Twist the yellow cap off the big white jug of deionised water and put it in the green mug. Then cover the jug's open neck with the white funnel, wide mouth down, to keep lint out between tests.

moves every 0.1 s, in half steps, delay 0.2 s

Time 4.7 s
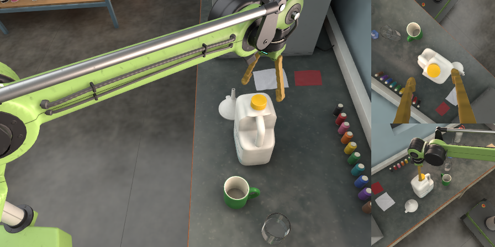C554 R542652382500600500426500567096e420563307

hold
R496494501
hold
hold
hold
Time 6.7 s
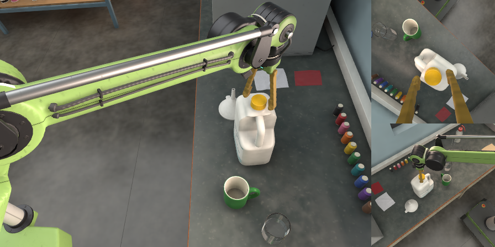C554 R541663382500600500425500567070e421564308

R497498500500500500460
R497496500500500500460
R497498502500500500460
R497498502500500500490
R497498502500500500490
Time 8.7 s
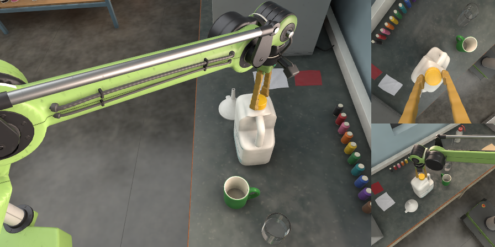C554 R541663381500600500442500418046e422564308

R497500502501402502500
R494500502501404502500
R494500502500404500500
R496500501500404500500
R496500501501402502500
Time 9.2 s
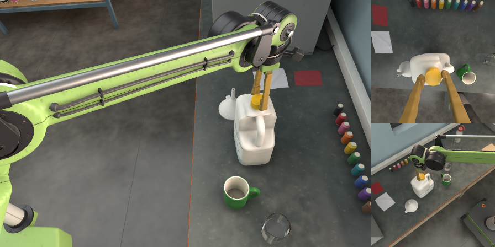C554 R541663382500600500526500403046e422564308

R496500501501404502500
R496502501500406500500
R496502501501404502500
R496502501501404502500
R496502501500402500500
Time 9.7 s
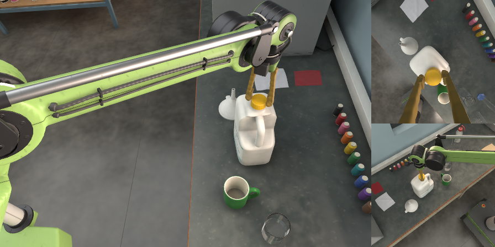C554 R541663382501600500591499459046e421564308

R496502501501404502500
R496502501501404502500
R497502500500404500500
R497502500500402500500
R497502500500404500500
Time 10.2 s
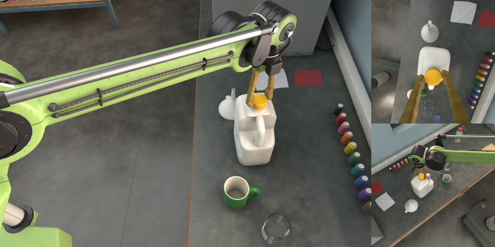C554 R541662382501600500590499544046e421564308

R497504500500410500500
R497504500500420500500
R498500501500436500500
R498496501500452500500
R498492501500472500500
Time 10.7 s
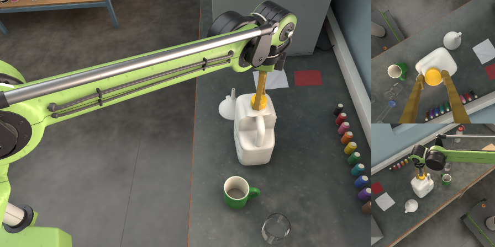C554 R541662382500600500531500595046e421564308

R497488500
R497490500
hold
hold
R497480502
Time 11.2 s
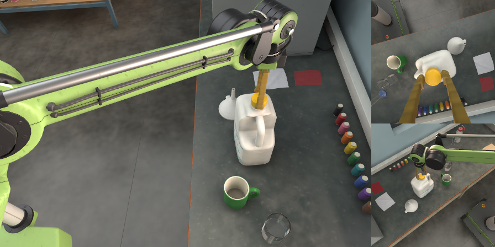C554 R541661382500600500515500599046e421564308

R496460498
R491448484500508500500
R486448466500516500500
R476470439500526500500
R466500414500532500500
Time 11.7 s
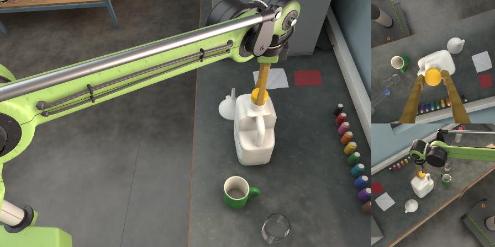C554 R540653379500600500519500598047e419562306

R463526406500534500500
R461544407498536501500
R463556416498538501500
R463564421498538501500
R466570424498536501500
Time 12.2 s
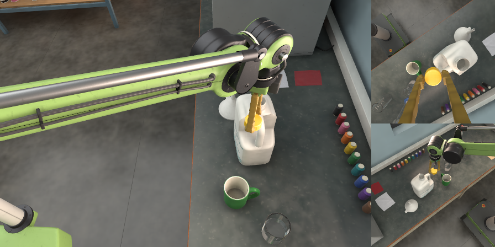C554 R531658357501600501547499588048e409551294

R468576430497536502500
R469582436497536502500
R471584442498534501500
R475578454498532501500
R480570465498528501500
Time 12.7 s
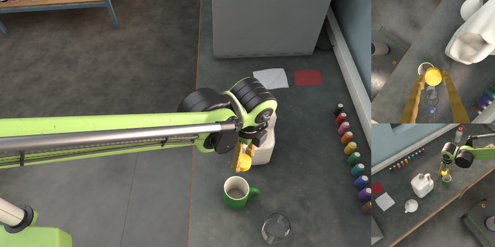C554 R523679338500600501574499567046e406548288

R488554479498520501500
R493536490500514500500
R497520495499508498500
R496508498
R497500500
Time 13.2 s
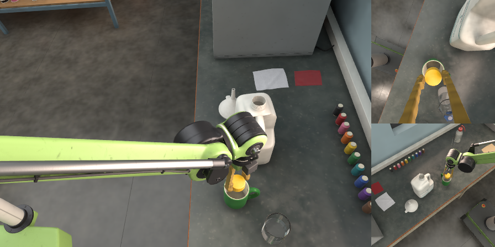C554 R519695331500600501586500551046e411551288

hold
hold
hold
R500510503
R501522504
R501528504
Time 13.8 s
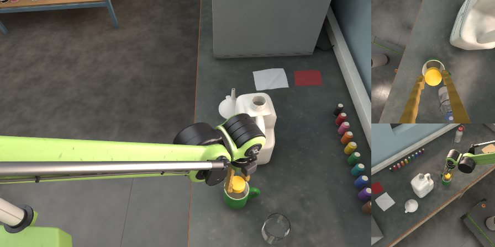C554 R519696331501600500586500551046e411551288

R497526502
R498520501
R498514501
R498508501
R498502501500502500514
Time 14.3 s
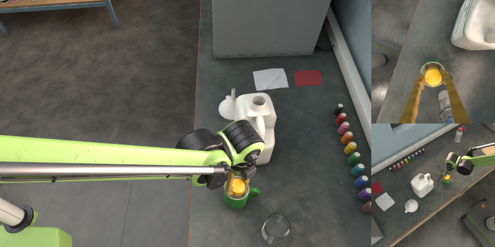C554 R520703331501600500586500551046e415554290

hold
hold
hold
hold
R497498500
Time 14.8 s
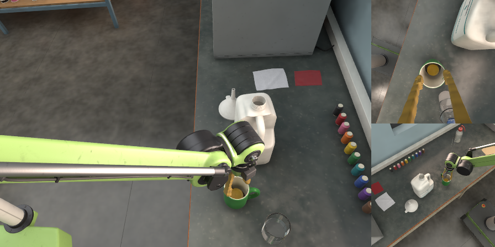C554 R520704331500600500587500550059e416554290

hold
hold
R493484507500504500500
R488472518500510500500
R477466536500518500500
R468470552500524500500
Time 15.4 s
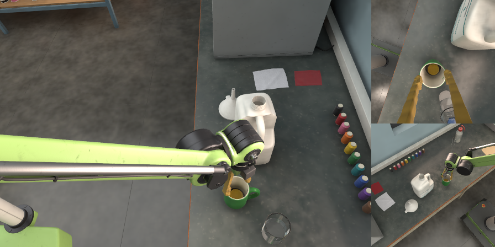C554 R519702332500600500588500548060e416554290

R462472571500528500500
R455474586500532500500
R457478594500534500500
R460482599501536502500
R466486600501536502500
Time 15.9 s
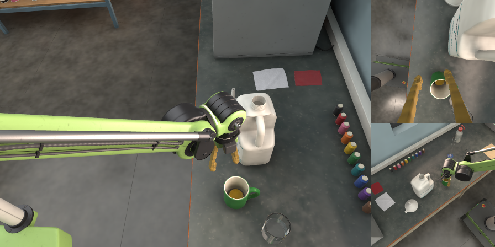C554 R510695350501600499597500525060e409551294

R470488602503534500500
R476486605502534499500
R484488605500536500500
R492490606501536502500
R499490606503536500500
